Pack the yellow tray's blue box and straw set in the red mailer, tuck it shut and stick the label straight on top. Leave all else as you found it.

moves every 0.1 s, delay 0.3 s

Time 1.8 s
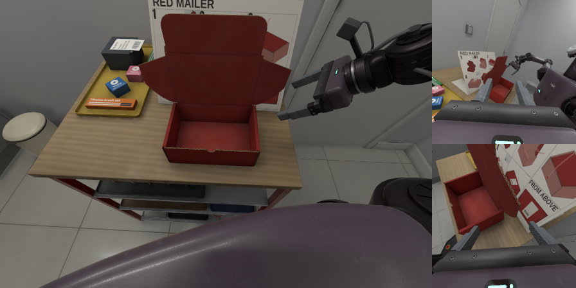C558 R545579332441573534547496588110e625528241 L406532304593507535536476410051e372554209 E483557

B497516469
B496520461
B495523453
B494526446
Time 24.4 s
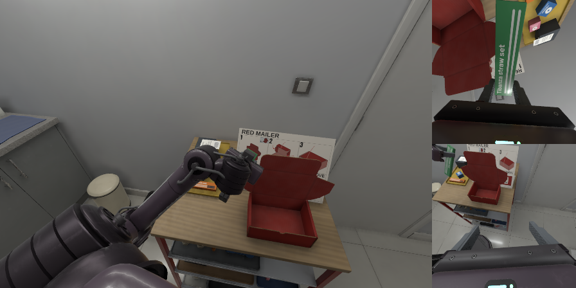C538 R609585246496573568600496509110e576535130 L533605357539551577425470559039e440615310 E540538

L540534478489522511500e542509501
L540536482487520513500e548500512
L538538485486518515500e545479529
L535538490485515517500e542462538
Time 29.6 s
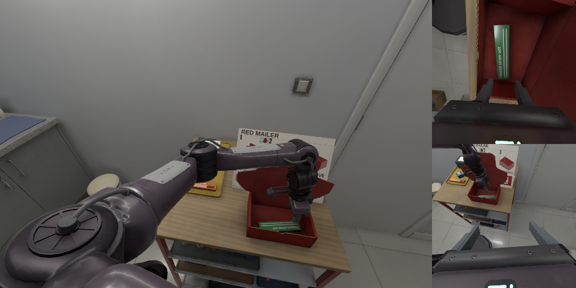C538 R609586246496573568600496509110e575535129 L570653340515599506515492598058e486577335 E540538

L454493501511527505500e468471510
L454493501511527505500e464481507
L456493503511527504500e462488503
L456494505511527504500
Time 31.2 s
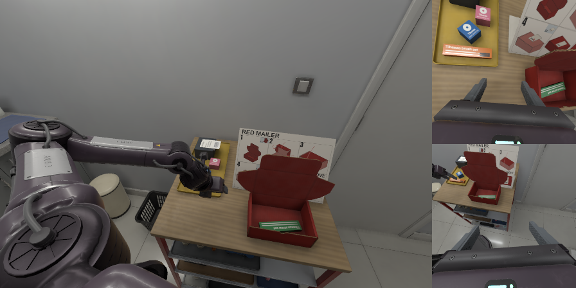C538 R609585246497573568599496509110e577535130 L498647365532585541592481467076e407559320 E540538

L480508547508517503500
L481508547507516502500
L482508546507515502500
L483507543506514502500
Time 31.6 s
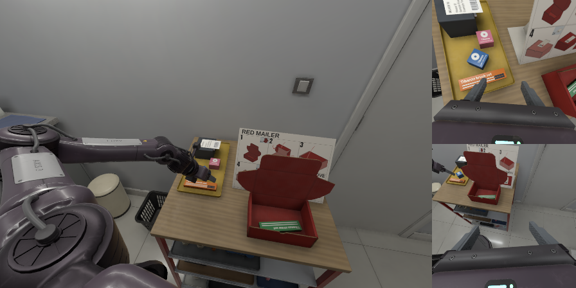C538 R609585246497573568600496509110e577535130 L488651386540582540580490441076e406559319 E540538

L487506533505510502500
L492503522504506501500
L496501510502503501500
L498500504
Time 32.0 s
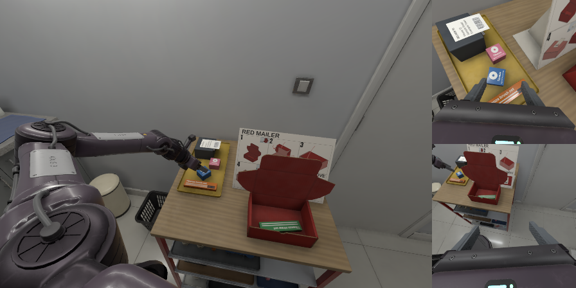C538 R609585246497573568600496509110e577535129 L481654405546580539567498426076e412560324 E540538

L499499501501501500500
hold
L500499498500500500500
hold
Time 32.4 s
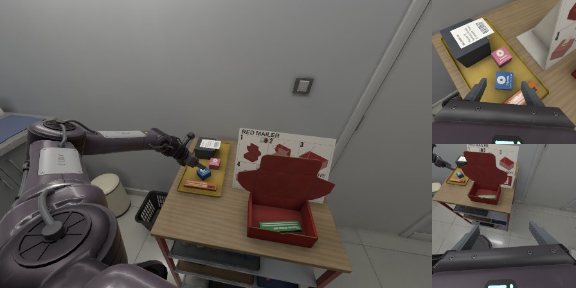C538 R609585246497573568600496509110e576535129 L480655408546580538564500423076e414561325 E540538

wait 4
L501498498
L502498498
hold
hold
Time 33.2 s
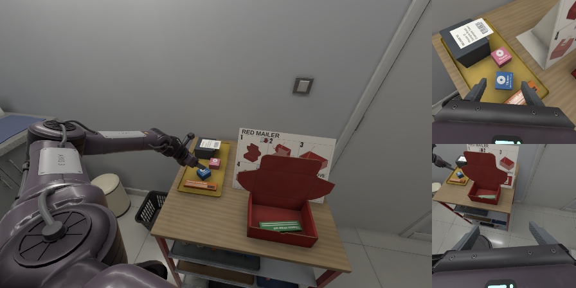C538 R609585246497573568600496509110e576535129 L480655408546580538564500423076e413561325 E540538

hold
L503508501e508499507
L506518503500499500500
L508524505
L508527504500499501500
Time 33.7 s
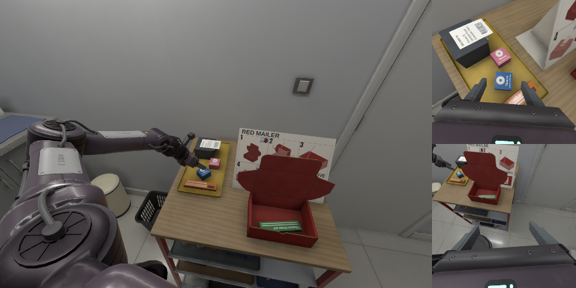C538 R609585246497573568600496509110e577535129 L481655408547580538564500423076e415561326 E540538

L507523504
L505518503
L503515502
L503514502
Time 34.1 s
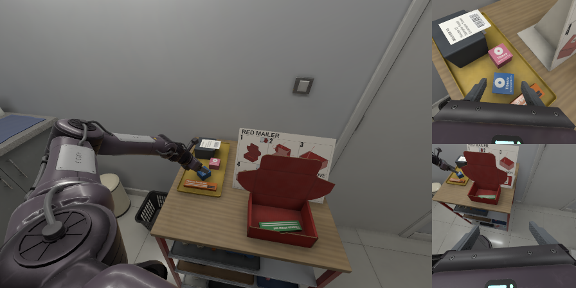C538 R609585246497573568600496509110e576535129 L485666410546580539565500424076e423564332 E540538

L504514502
L504513502
L502507501
hold
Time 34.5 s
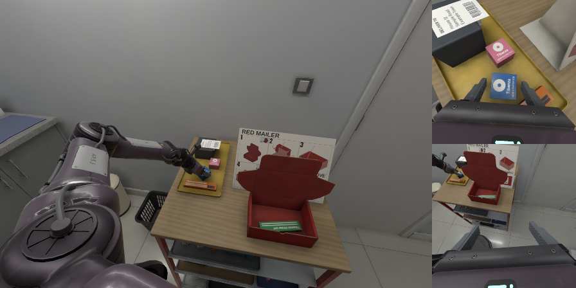C538 R609585246497573568600496509110e576535129 L486674412545580539565500424076e428568334 E540538

hold
L499499498500500500497
hold
L500499499
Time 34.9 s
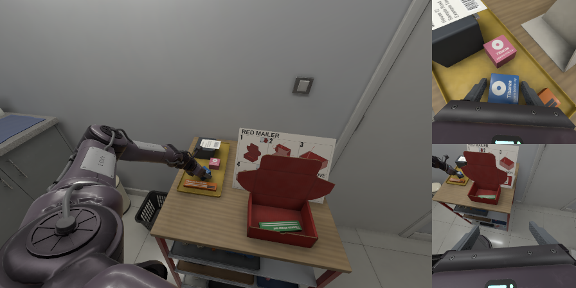C538 R609585246497573568600496509110e576535129 L487677413545580539565500424076e430570334 E540538

hold
hold
L500499499501500500497
hold
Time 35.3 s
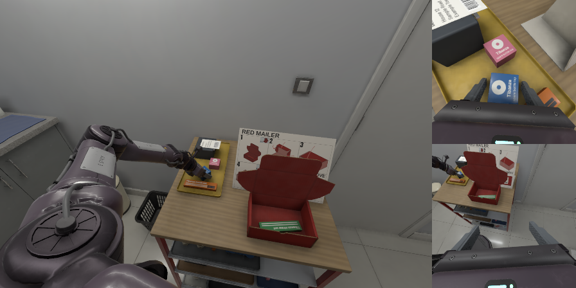C538 R609585246497573568600496509110e576535129 L487677413545580539565500424073e430570334 E540538

L500499498500500500497
hold
L500499499500500500497
hold
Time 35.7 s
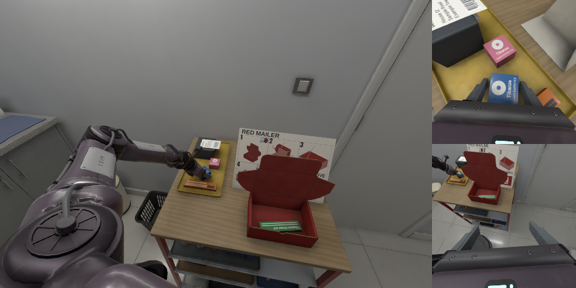C538 R609585246497573568600496509110e576535129 L487677413545580539565500424067e430570334 E540538

L500499499500500500497
hold
L499498499500500500497
hold
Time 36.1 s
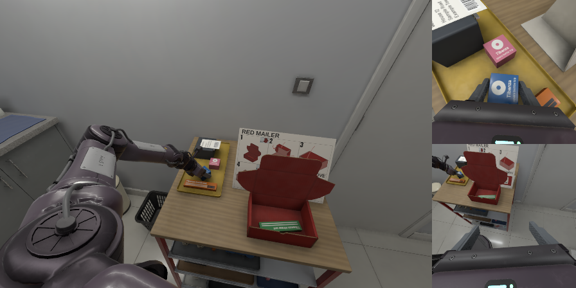C538 R609585246497573568600496509110e576535129 L487677413545580539565500424061e430570334 E540538

L500499499500500500497
hold
L500499499500500500497
hold
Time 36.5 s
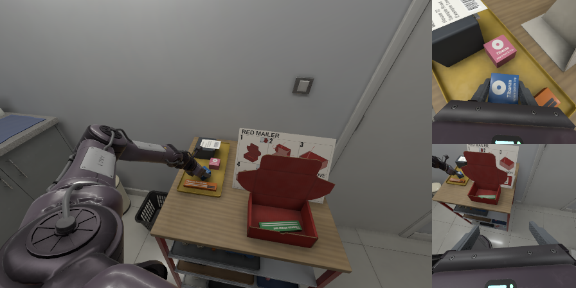C538 R609585246497573568600496509110e576535129 L487677413545580539565500424056e430570334 E540538

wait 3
L500488499
L500476499
L500465498
L500460493500499500500
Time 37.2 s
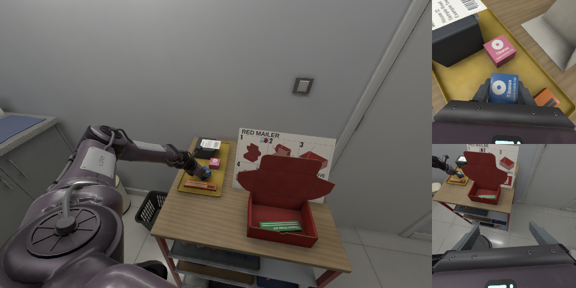C538 R609585246497573568600496509110e576535129 L487676412545580539565500424055e429569334 E540538

L504462481500498500500
L508467467500497500500
L510473458500497500500
L511477455500496500500
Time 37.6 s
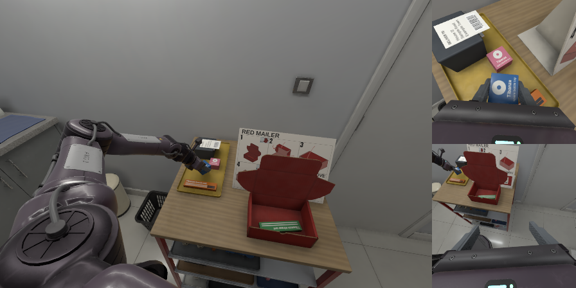C538 R609585246497573568600496509110e576535129 L487661411545580540566500425055e419562329 E540538

L511479454500496500500
L512479454500496499500
L513480454500495499500
L516480454500495500500
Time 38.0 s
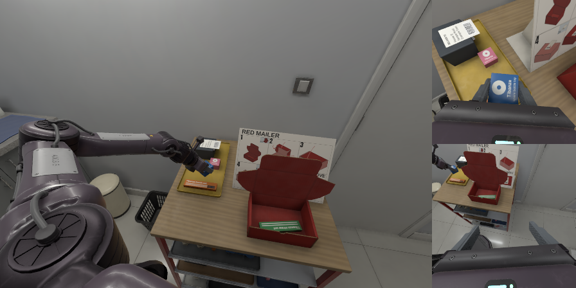C538 R609585246497573568600496509110e577535129 L492650393542580542570501429055e408559321 E540538

L519482455499494500500
L522483458499493500500
L528488461500492500500
L535493466500490500500e539499535
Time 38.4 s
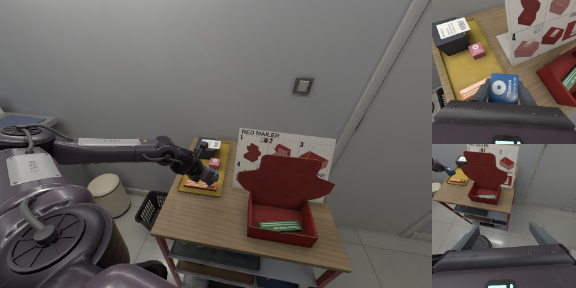C538 R609585246497573568600496509110e577535130 L498641373539580546575500434055e404558317 E540538

L541499475500489500500e559495546
L545504484500488500500e576496546
L546510491500487500500
L547513496500487500500
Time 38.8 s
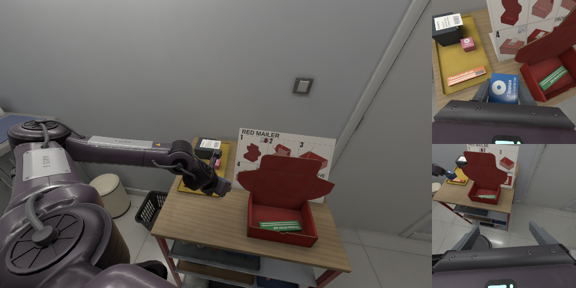C538 R609585246497573568600496509110e577535130 L512637357533580550584500445055e420558331 E540538

L547514501500487500500
L546516503500487500500
L544516504500488499500
L541516505499489499500
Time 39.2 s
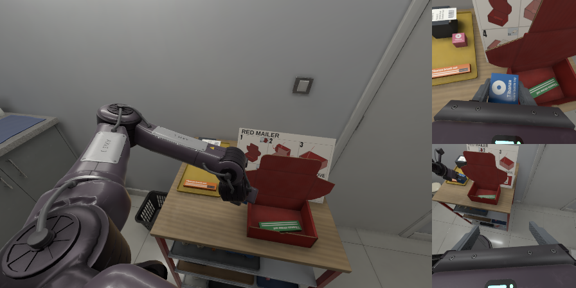C538 R609585246497573568600496509110e576535129 L532642354522580556592501462055e455560342 E540538

L531512505500492500500
L519508503500495500500
L509503502500497499500
L503501501
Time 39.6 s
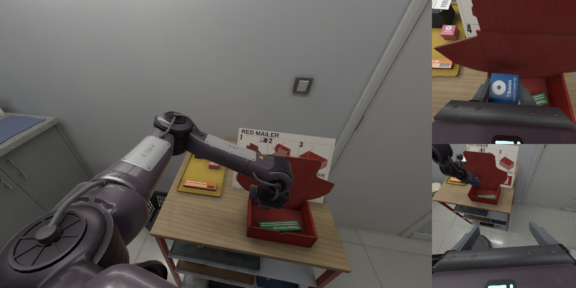C538 R609585246497573568600496509110e575535129 L551649357512580559598500479055e479566340 E540538

hold
hold
hold
hold
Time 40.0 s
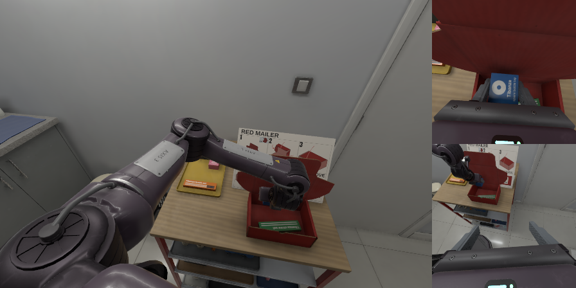C538 R609585246497573568600496509110e575535129 L555651358510580559599500483055e483567339 E540538

hold
L497499500
L497499501
hold
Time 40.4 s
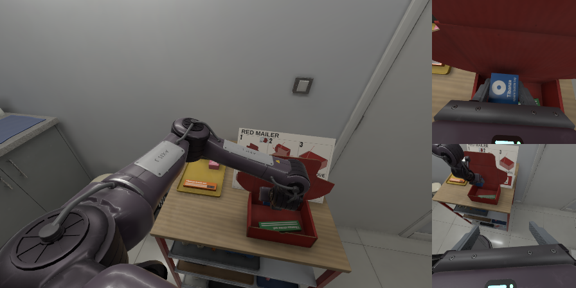C538 R609585246496573568600496509110e575535129 L555651358510580559598500483055e483567339 E540538

hold
hold
L499509499
L499519499
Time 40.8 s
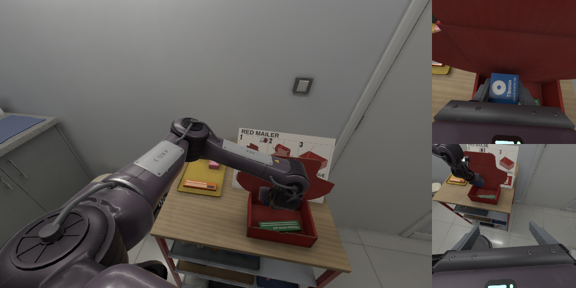C538 R609585246496573568600496509110e575535129 L555651358510580559598500483055e482567339 E540538

L499527499
L499531499e507512495
L499532499e507512495
L498530499e506512495
L498524499
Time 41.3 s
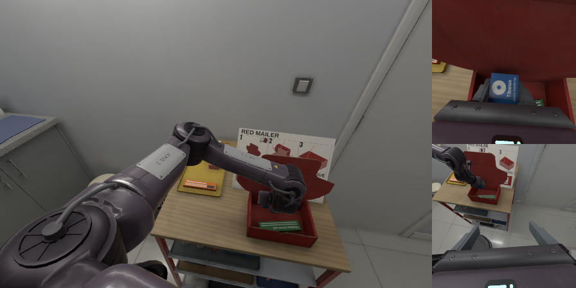C538 R609585246497573568600496509110e575535129 L555660358510580559599500483055e484571337 E540538

L499517500
L499513500
L498511499500500500508
L498506499
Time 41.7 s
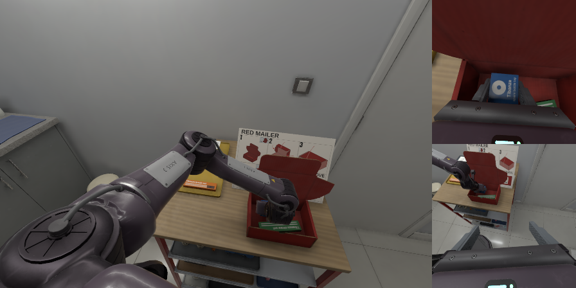C538 R609586246496573568600496509110e575535129 L555673358510580559598500483055e486576335 E540538

hold
hold
hold
hold
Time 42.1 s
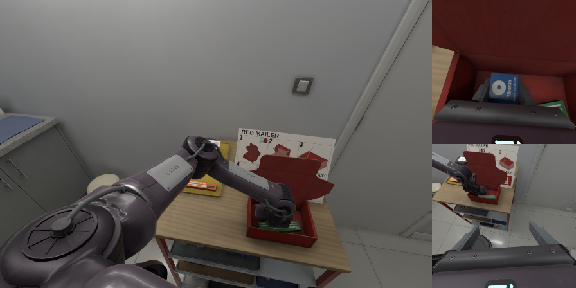C538 R609585246496573568600496509110e575535129 L555677358510580559598501483063e487578335 E540538

R497505507500501500460 L499488500
R495511515500501500460 L499475500
R494516521500502500460 L499464500
R493519525499502500500 L498458500499499499512
R492521529499502500460 L492455498496497497500
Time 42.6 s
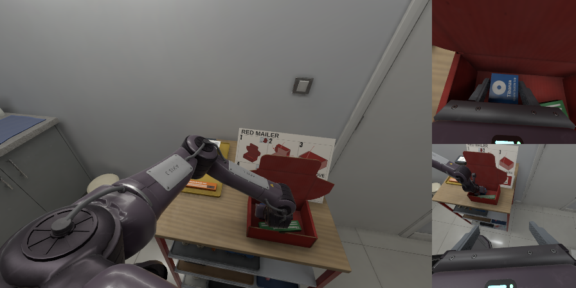C538 R608587248497573568600496508110e580535131 L555673358510580559598500483063e486576336 E540538

R492522530500503500460 L483457495492494494500
R491523531500503500465 L472464492486490490500
R491523531500503500500 L464473489481487488500e445487510
R491523531499503500500 L461477488480486486500e439489504
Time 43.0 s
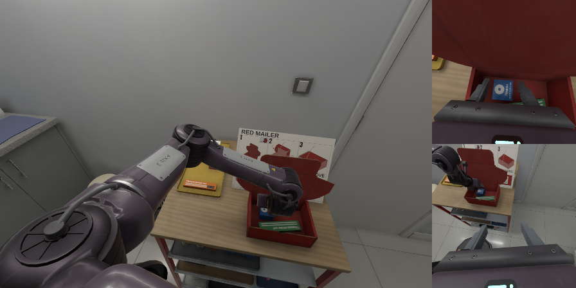C538 R606596260498574567600497506060e595543140 L553655357511582556599496485073e477568340 E540538

R492523531499503500500 L462478487479485486500
R493524531500503500500 L463479488479485486500
R492524531500503500500 L464479489479486486500
R492524531499503500500 L466479490479486485500
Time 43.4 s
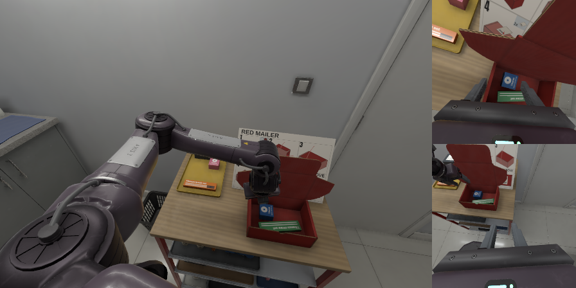C538 R603607274501574567600498501032e610562155 L539643352519591536597476508075e451563342 E540538

R492523531499503500500 L467479492479485485500
R493523531500503500500 L469480494479485485500
R493523530500503500500 L471482496479486485500
R493524530500503500500 L475484500479486486500
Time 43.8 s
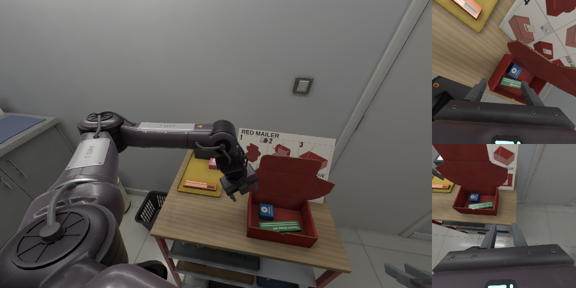C538 R600618288503575566600498497032e615578172 L524634348534593513585464538075e423560332 E540538

R494524530500503500500 L479486505479486486500
R494524530500503500500 L485490512479486485500
R494523531500503500500 L490496519480486485500
R493523531500503501500 L498503529480487486500
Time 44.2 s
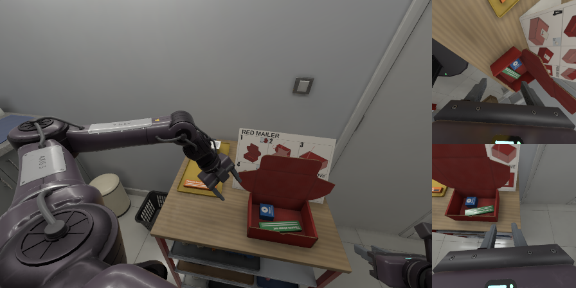C538 R598629302506575565600499493032e615589187 L512626347553584494565464567075e406557319 E540538

R494523530500503501500 L506509537480487486500
R495523530500502500500 L512514542482487487500
R494523529500502500500 L515516543484488489500
R494521526500503500500 L517517541486490490500
